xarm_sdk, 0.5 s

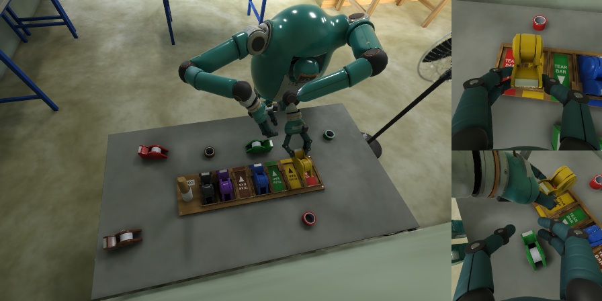R 401 -226 171, 26 61 -75, 91 -42 -3, 36, tips 0 -27 145, 12 26 146, -12 26 147. L 502 -135 109, 71 9 -70, 9 -99 -3, 38, tips 0 28 145, 12 -28 146, -12 -28 146. Base. Camera 872 -545 879, -49 12 -87, 18 98 3
right.set_servo_cartesian([400.8, -226.4, 170.9, -177.6, -41.8, 63.6])
right.set_gripper_position(246)
right.move_thumb(0.0, -27.4, 144.9)
right.move_index(11.5, 25.9, 146.3)
right.move_middle(-11.5, 26.3, 147.0)
left.set_servo_cartesian([501.7, -135.3, 109.4, -177.2, -45.7, 3.3])
left.set_gripper_position(258)
left.move_thumb(0.0, 27.6, 144.8)
left.move_index(11.5, -27.8, 146.3)
left.move_middle(-11.5, -27.8, 146.1)
base.move(0.0, 0.0, 0.0)

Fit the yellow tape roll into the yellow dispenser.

right.set_servo_cartesian([399.4, -228.9, 171.3, -177.4, -41.5, 63.4])
right.set_gripper_position(242)
right.move_thumb(0.0, -27.5, 144.9)
right.move_index(11.5, 26.0, 146.3)
right.move_middle(-11.5, 26.6, 147.2)
left.set_servo_cartesian([511.7, -157.2, 78.1, -180.3, -42.9, 0.6])
left.set_gripper_position(159)
left.move_thumb(0.0, 3.0, 136.0)
left.move_index(11.5, -8.0, 140.4)
left.move_middle(-11.5, -9.0, 140.4)
base.move(0.1, 0.0, 0.0)
